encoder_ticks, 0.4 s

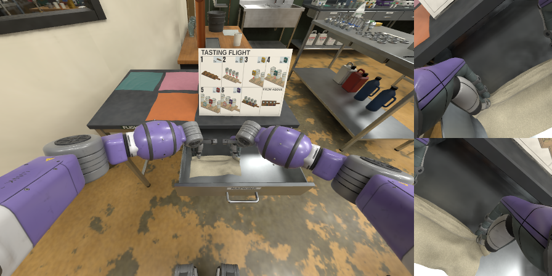R joints 74 34 -74 85 39 -66 55, 528 -130 760, -25 0 -97, 97 1 -25, 0, tips 15 40 123, 22 50 125, 3 46 125, -13 47 122. L joints 84 22 -90 80 42 -65 70, 528 39 760, -24 0 -97, -97 -1 24, 0, tips 15 -36 123, 21 -50 125, 4 -46 125, -12 -47 122. Torso joints 449. Base. Head 0 50. Camera 156 0 1329, 64 0 -77, 0 -100 0
2886,2432,1206,3017,2491,1303,2671,0,15,40,123,22,50,125,3,46,125,-13,47,122,3005,2299,1021,2957,2522,1311,2845,0,15,-36,123,21,-50,125,4,-46,125,-12,-47,122,449,0,0,2048,2047,2616

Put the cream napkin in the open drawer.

2895,2393,1209,2928,2512,1331,2627,0,19,71,106,19,30,115,5,36,119,-13,47,122,3003,2263,1030,2861,2557,1344,2787,0,16,-42,122,21,-46,123,4,-44,124,-12,-48,122,449,0,0,2048,2047,2616
